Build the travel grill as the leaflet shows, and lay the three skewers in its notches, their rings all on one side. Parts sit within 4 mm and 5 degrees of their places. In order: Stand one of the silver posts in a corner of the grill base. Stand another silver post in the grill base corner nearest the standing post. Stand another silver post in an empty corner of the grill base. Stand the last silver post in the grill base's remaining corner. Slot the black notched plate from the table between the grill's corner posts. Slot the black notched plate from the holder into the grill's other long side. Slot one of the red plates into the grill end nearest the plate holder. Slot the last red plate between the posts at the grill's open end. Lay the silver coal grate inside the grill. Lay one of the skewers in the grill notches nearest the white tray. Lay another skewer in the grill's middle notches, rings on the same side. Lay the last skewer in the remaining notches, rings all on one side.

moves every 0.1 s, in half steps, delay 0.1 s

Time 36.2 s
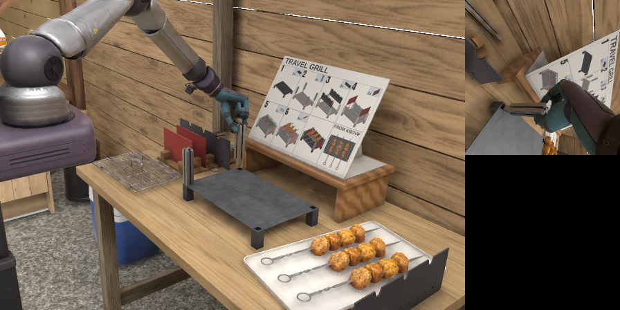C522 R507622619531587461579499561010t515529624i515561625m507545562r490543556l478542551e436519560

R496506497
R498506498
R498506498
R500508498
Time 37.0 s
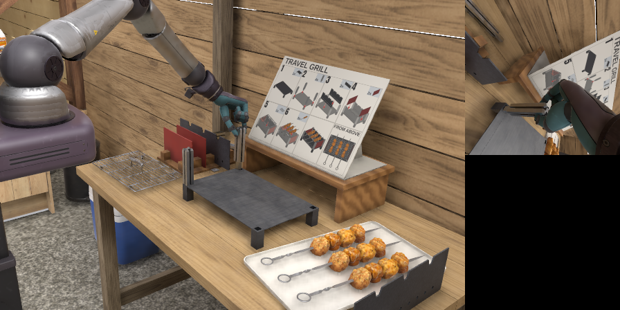C522 R507625619532587462579498561009t514529624i515562625m507545563r490543556l478542551e436521561

R497494495
Rt503513497
hold
hold
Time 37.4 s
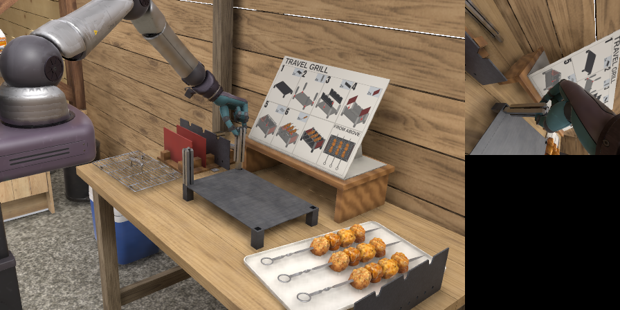C522 R507625619532587462579498561009t514529624i515562625m507545563r490543556l478542551e436521561

R500496498
hold
R501494496
R499492496
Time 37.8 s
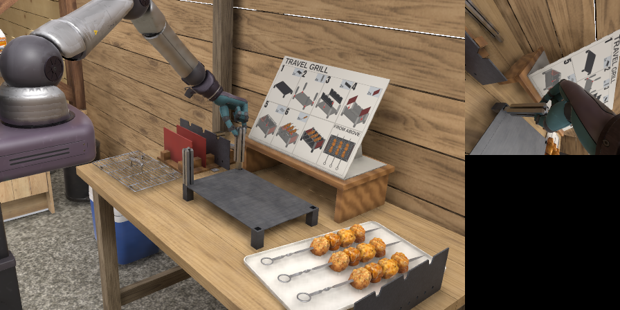C522 R507625619532587462579498561010t514529624i515562625m507545563r490543556l478542551e436521561

R499490496
hold
R498490498502502498500
R498494498503502496500
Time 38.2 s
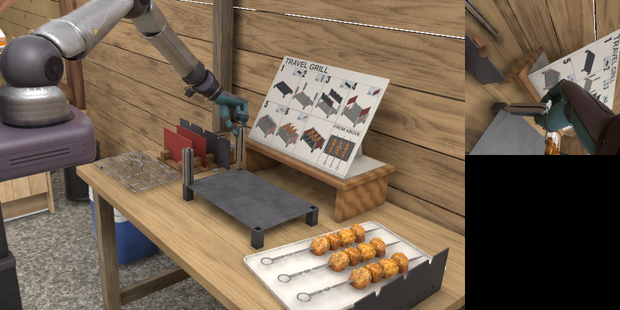C522 R507624619532587462579498561010t515529624i515562625m507545563r490543556l478542551e435520561

R498494498503504496500
R498498498
R501498496503502496500
R501500496
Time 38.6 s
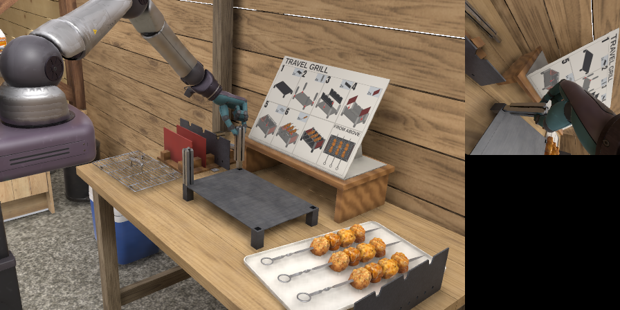C522 R507624619532587463580496560010t515529624i515562625m507545563r490543556l478542551e434520561

R498502498
R498504498
R498508498
R501510496
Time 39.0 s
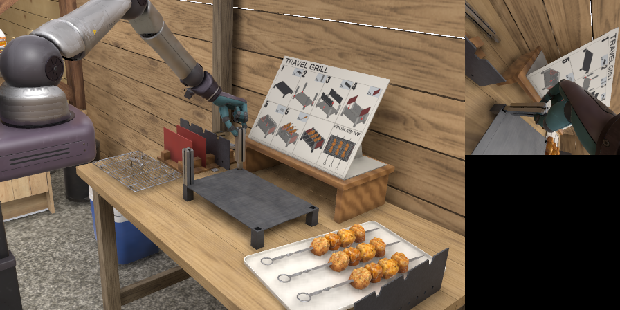C522 R507625619533587463580495560010t515529624i515562625m507545563r490543556l478542551e434521562

R501510494502502502500
R501510494
R501510494
R501510496502500500500
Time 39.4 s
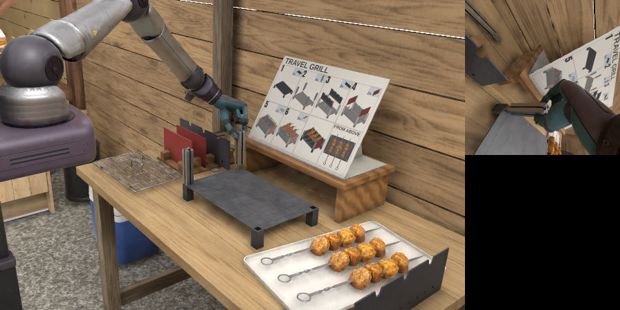C522 R507627619532587463581495559010t515529624i515562625m507545563r490543556l478542551e435523562

R501510496
R500510498
R498510498
R498510498
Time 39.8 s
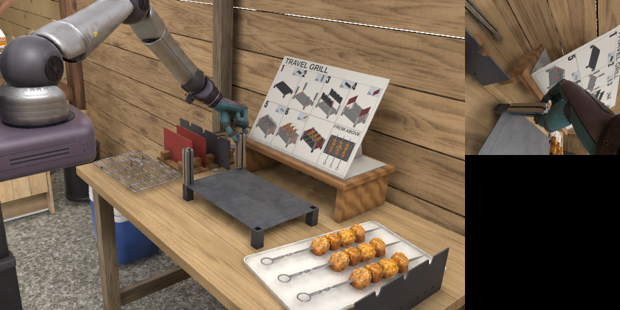C522 R507629618532588464581495559010t515529624i515562625m507545563r490543556l478542551e435524562

R498510498
R498508498
hold
R499502496
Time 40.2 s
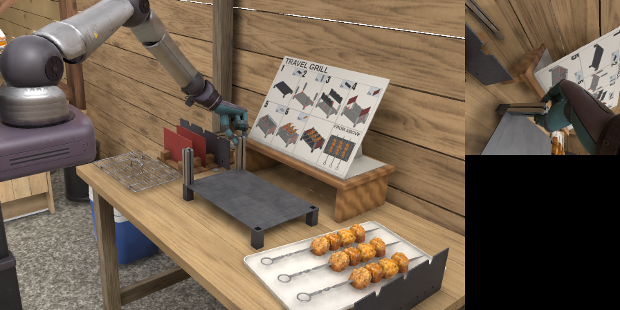C522 R507632619532588464580494559010t515529624i515562625m507545563r490543556l478542551e435526563

hold
R498496498
hold
hold
hold
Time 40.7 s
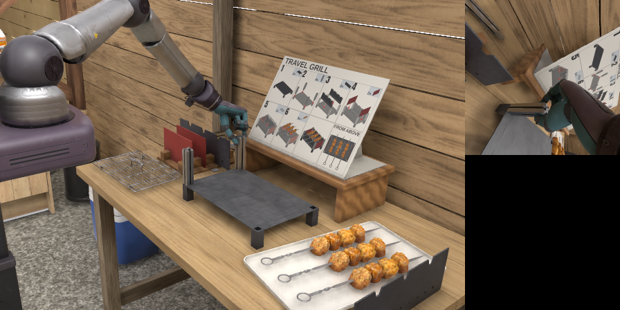C522 R507632619532588464580495559009t514529624i515562625m507545563r490543556l478542551e435526563

R501496496
hold
R501498496t501509497i501491497
Rt500502500i500498500
Rt500498500i500502500
Rt500496500i500503500
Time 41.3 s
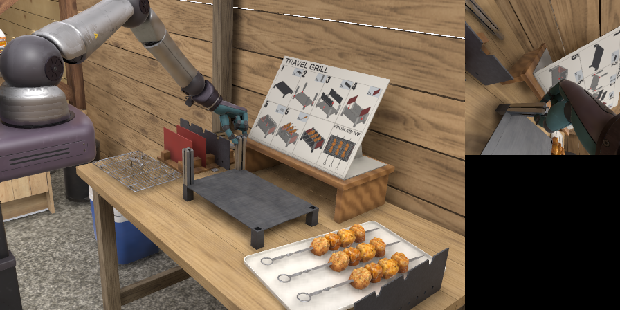C522 R507632618532588464580495559011t514528624i515563626m507545563r490543556l478542551e435526563

Rt500494500i500507500m500500501r500499501l500500501
Rt501492500i500511500m500499505r500498504l500499504
Rt501495500i500508500m500499506r500499503l500499503
Ri500503500m500500506r500498506l501498505
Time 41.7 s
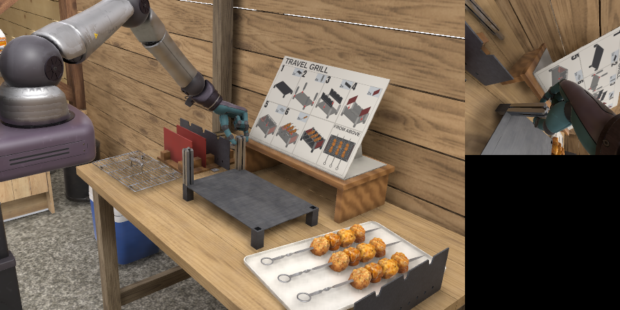C522 R507632619532588464580495559023t515520624i515573626m507544567r490542559l478541554e435526563

Rm500500506r500499504l501500503
Rm500500505r500500504l500500503
Rt500501500m500500504r500500502l500500502
Rt500501500r500500502
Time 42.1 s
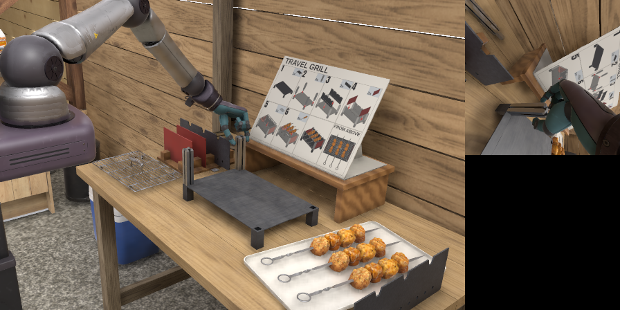C522 R507632619532588464580495559024t515520624i515573626m507544573r490541563l478540557e435526563

R499496496r500500502
Rr500500502l501500501
R498486498
R500458498r500499501
R490434499503496505500l500499501
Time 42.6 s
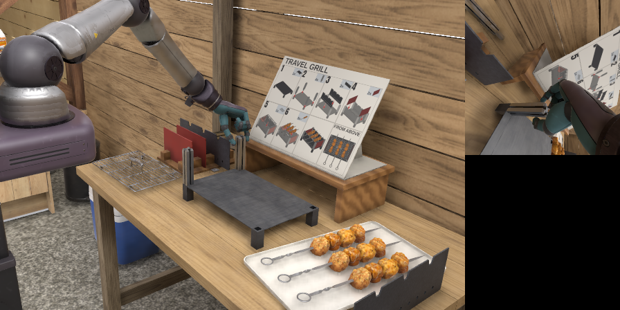C522 R507631618532588464580495559023t515521624i515573626m507544574r490541566l479540559e435525563

R464422501510488515500
R435430505519478527500
R410452510526470534500
R401474513529468538500e504424456
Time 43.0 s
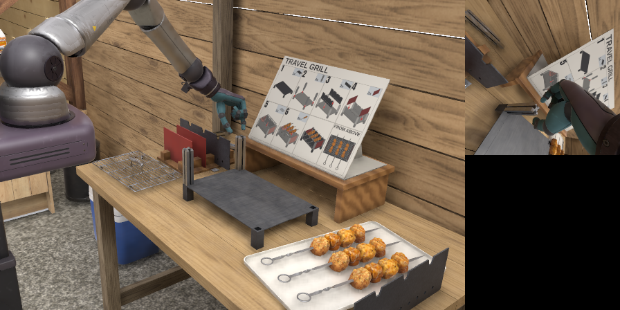C522 R502621619528591470577497563023t515521624i515573626m507544574r490540566l478539560e435513558

R403488513529470536500e509444461
R414494512526472534500e517460466
R426496508522476529500
R439498506519480525500
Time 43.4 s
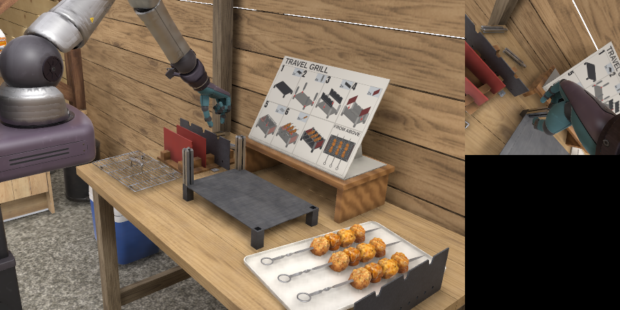C522 R486618623513599489565500576023t515521624i515573626m507544574r490540566l478539560e436502551

R453498504515484520500
R465498503510488514500
R480498499
hold
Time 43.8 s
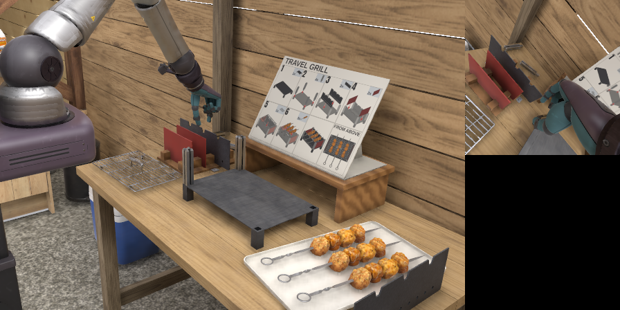C522 R477618625501600499557500582023t515521624i515573626m507544574r490540566l478539560e439499547

R496498497502500502500
hold
hold
hold
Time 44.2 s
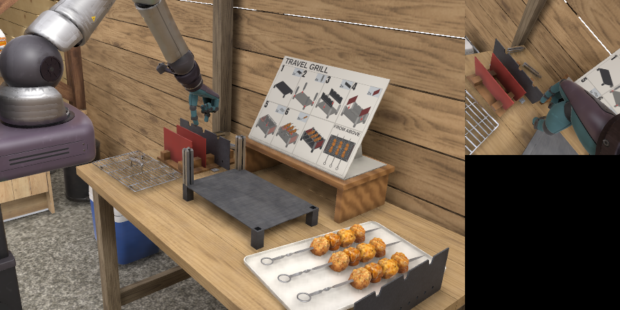C522 R476618625500600500556500583023t515521624i515573626m507544574r490540566l478539560e440499547

B503502500
B510507500
B520514500
B530520500
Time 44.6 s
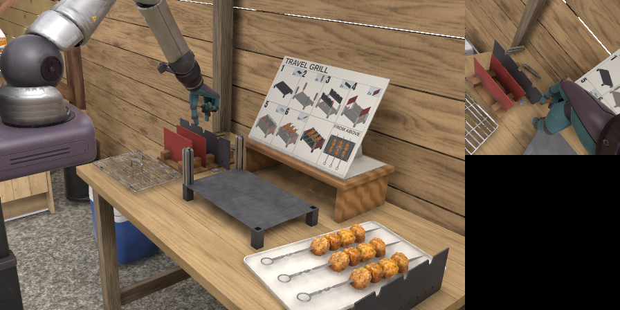C522 R477617628500600500556500583023t515521624i515573626m507544574r490540566l478539560e441499552

B538525500
B543530500
B548533500
B551535500
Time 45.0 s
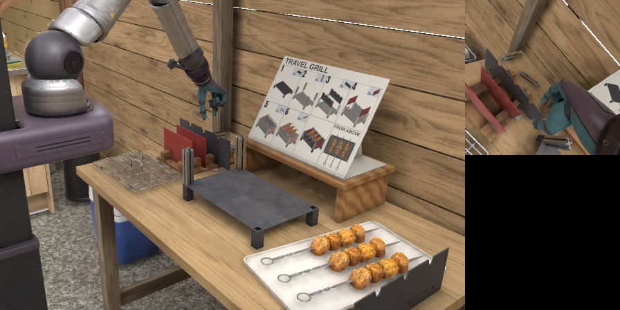C522 R483618645500600500556500583023t515521624i515573626m507544574r490540566l478539560e446499567

B553536501
B553537500
B552536500
B548533500
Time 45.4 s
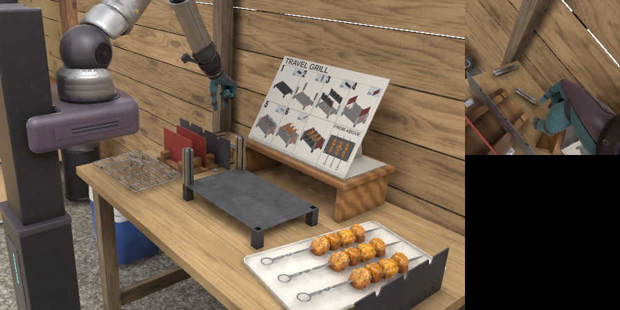C522 R492618675500600500556500583023t515521624i515573626m507544574r490540566l478539560e457499601

B543529500
B536525500
B529520500
B520514500
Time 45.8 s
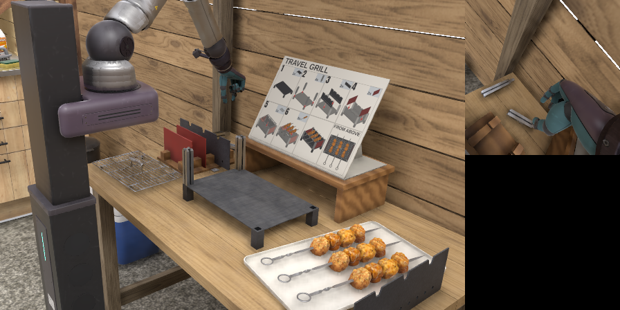C522 R498618695500600500556500583023t515521624i515573626m507544574r490540566l478539560e462498616

B511507500
hold
hold
hold
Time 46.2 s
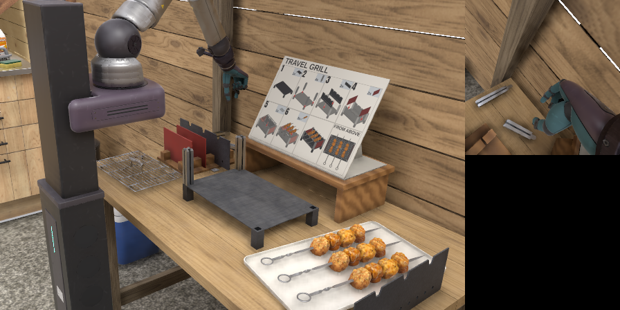C522 R500617701500600500556500583023t515521624i515573626m507544574r490540566l478539560e464498623

hold
R500502500
hold
hold
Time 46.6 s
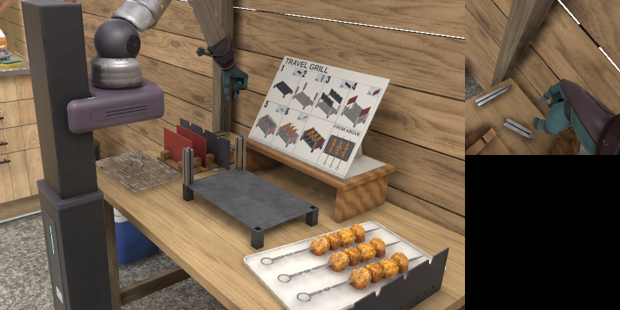C522 R500618701500600500556500583023t515521624i515573626m507544574r490540566l478539560e464499623

hold
R495532495
R490568497
R490600497
